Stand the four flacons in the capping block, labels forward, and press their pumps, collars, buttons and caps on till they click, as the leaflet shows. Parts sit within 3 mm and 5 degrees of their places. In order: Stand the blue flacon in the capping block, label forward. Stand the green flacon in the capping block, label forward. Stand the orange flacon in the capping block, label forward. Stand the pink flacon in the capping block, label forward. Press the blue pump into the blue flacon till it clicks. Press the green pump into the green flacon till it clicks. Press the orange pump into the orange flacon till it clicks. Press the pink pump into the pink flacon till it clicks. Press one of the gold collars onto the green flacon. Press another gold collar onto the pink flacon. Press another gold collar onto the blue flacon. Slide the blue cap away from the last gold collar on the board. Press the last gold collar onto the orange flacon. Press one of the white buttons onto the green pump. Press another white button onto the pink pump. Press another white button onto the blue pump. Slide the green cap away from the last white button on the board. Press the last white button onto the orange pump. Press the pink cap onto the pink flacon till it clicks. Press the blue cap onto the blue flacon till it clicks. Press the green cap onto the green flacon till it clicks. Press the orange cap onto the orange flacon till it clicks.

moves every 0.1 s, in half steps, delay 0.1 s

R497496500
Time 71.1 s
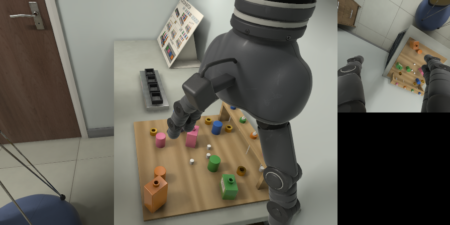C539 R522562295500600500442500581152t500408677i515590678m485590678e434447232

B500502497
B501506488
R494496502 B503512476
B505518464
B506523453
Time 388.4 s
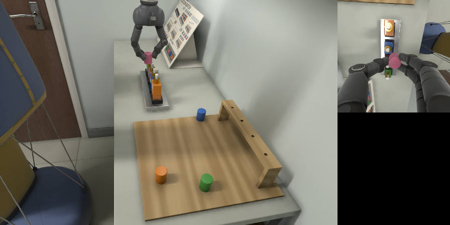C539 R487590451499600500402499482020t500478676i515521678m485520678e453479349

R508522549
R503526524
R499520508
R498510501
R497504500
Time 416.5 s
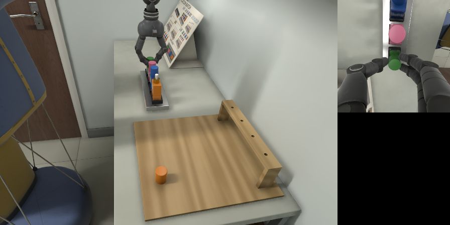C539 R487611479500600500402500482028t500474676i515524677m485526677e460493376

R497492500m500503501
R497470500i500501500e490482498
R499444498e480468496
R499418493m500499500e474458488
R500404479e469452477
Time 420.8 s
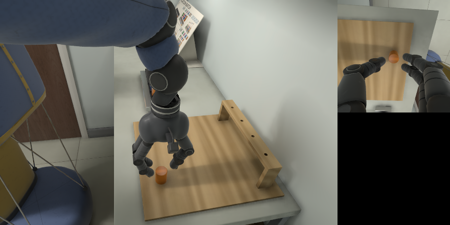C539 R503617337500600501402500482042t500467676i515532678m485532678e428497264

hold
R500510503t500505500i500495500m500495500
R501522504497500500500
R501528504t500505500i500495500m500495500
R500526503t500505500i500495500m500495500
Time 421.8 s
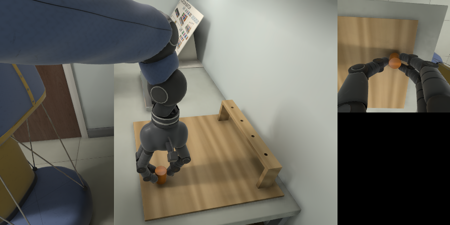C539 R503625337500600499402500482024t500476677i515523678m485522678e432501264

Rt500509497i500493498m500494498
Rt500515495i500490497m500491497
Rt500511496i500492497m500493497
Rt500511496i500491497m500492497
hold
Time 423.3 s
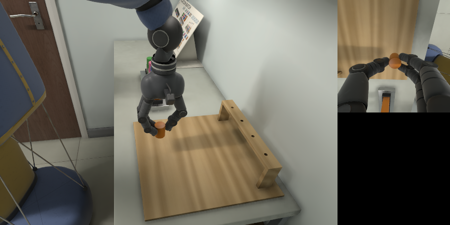C539 R501608368500600499402500482021t500478676i515522678m485521678e438490282

R491460599e523482562
R489460600e523482565
R489460600e521482567
R491460601e520482568
R489462600e517484571
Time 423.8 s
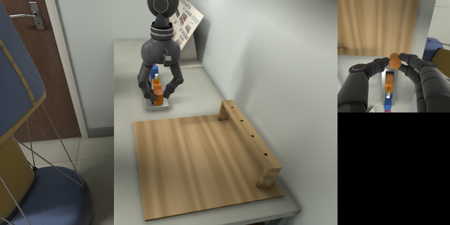C539 R499598394500600499402500482020t500479676i515522678m485521678e444483301

R491462599e514484570
R491462599503500500500e514486570
R491468590
R491480577
R493494559
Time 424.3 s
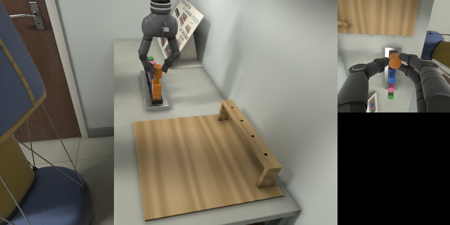C539 R497589421500600500402500482020t500479676i515522678m485521678e449478325

R496502541
R497506521
R497506508
R497502503
R497500503
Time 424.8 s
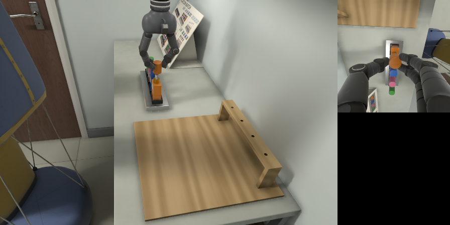C539 R497590427500600500402500482020t500479676i515522678m485521678e451479329

hold
hold
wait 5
R498500501
hold
hold
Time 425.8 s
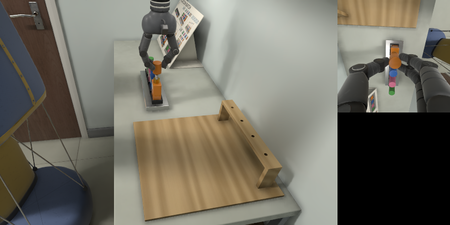C539 R497590427500600501402500482020t500479676i515522678m485521678e451479329

hold
R497508505499500498500t500524489i500479492m500481493
R495520507t500536480i500469486m500470487
R497526505t500538478i500467484m500469485
R497524503m500469485
R497526503e510512505
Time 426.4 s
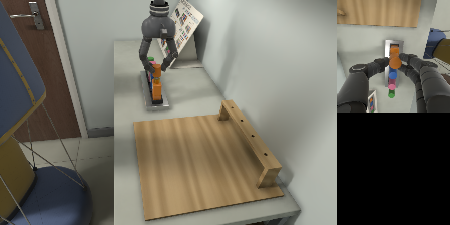C539 R496594428500600500402500482019t500480675i515522678m485520678e453481330

R498526501e508512506
R497522503e511514504
R497516503e511514501
R498508501e507510502
Re504506502
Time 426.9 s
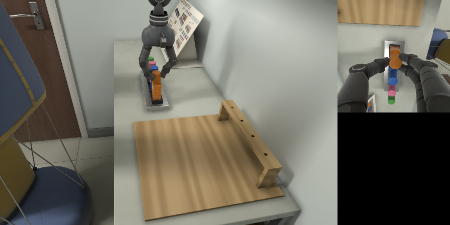C539 R496601428500600500402500482018t500480675i515522678m485520678e455484330

hold
hold
R498510501
R497518503
R498522501
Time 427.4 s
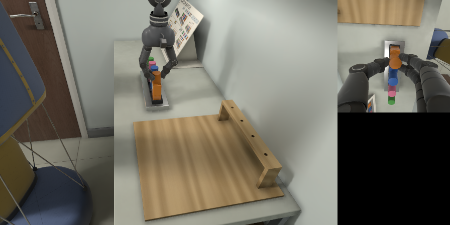C539 R496601428500600500402500482018t500480675i515521677m485520677e455484330

R498528501
Ri500469486
hold
hold
R497516500t500520492i500483495m500484495
R497508500t500499500i500499500m500499500
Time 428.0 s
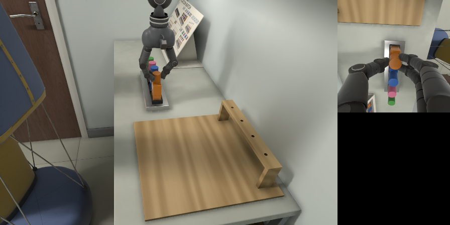C539 R496602428500600500402500482018t500480675i515521676m485520677e455485330

R496502501499500498500t500498500i500501500m500501500
R496498501t500498500i500502500m500502500
Rt500498500i500503500m500503500
R498496501t500493500i500507500m500508500
Rt500491501i500509501m500510501
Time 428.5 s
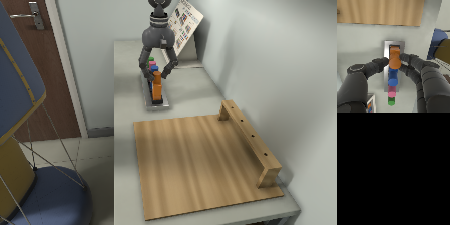C539 R496602428500600500402500482025t500476675i515524677m485523677e455484330

Ri500506501
R497494503t500494501i500504501m500506501
R494474502t500488500i500510500m500511500
R490450501t500486500i500514500m500514500
R477428499
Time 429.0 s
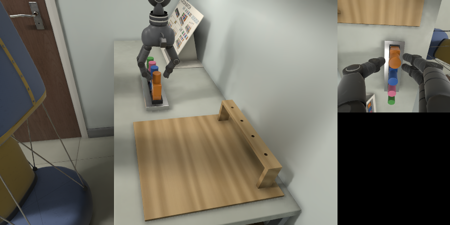C539 R496599428500600500402500482047t500465676i515533678m485534678e454483330

R462416493e461456486
R443416489e455454479
R428428488e456462472
R427450487e466474471
R431464488e475482471
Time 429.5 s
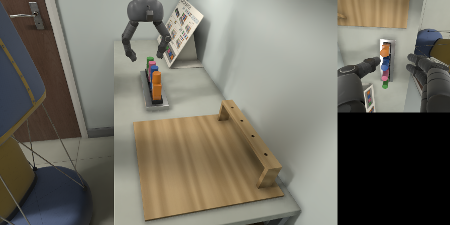C539 R482578425501600500402501482069t500454676i515545678m485546678e441470323

R445484492e487492479
R461500495
R479506500
R491506502
R497504503
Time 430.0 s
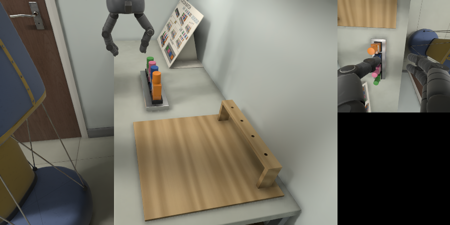C539 R472576423501600500402501482069t500454676i515545678m485546678e439469319

hold
hold
hold
hold
hold
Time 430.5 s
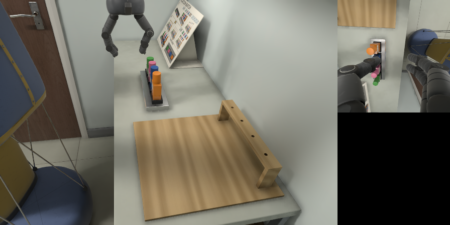C539 R472576423501600500402500482069t500454676i515545678m485546678e439469319

hold
hold
hold
hold
hold
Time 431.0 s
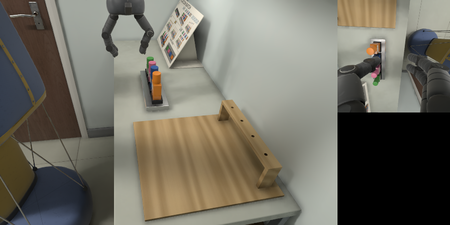C539 R472576423500600500402500482069t500454676i515545678m485546678e439470319

done
